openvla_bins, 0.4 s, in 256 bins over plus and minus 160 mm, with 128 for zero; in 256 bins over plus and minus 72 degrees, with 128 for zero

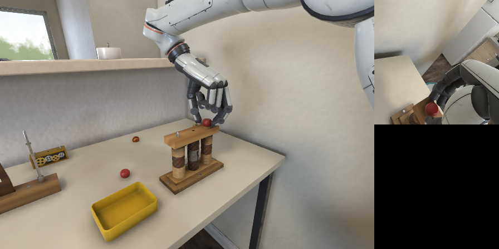R 62 -20 554, 0 93 37, 94 12 -32, 33, tips 21 39 177, 34 93 178, 9 93 178, -14 57 94, -30 55 85. Base. Camera 360, -1 -93 -36

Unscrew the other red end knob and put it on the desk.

128 128 128 128 132 129 62 128 128 128 128 128 128 128 128 128 128 128 128 128 128 128 128 128 128
